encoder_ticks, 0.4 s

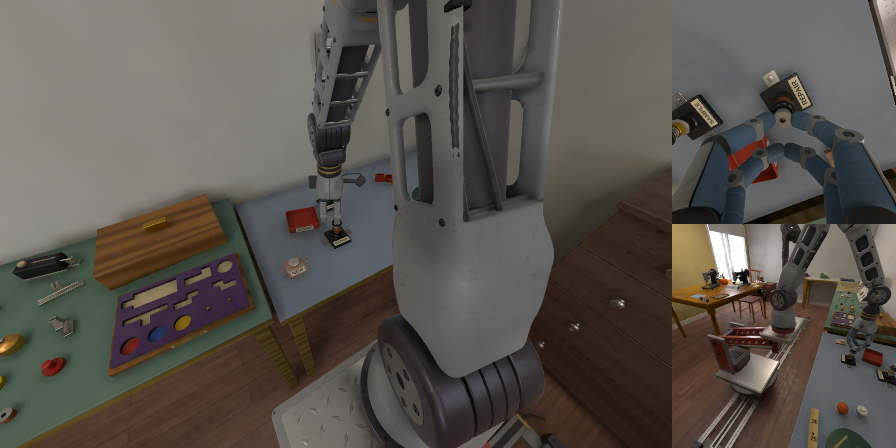R joints 11 22 125 0 33 -161, 734 -86 94, 1 0 -100, -87 49 -1, 15, tips 19 -16 147, 18 15 146, -18 6 143, -18 -6 143. Torso joints 335. Base. Head -31 45. Camera 306 149 549, 61 -36 -71, -51 -86 0
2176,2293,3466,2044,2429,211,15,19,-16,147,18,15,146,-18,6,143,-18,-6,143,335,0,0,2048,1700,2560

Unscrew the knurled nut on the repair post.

2176,2289,3470,2045,2429,139,0,19,-6,142,18,0,141,-18,0,140,-18,0,140,335,0,0,2048,1699,2559
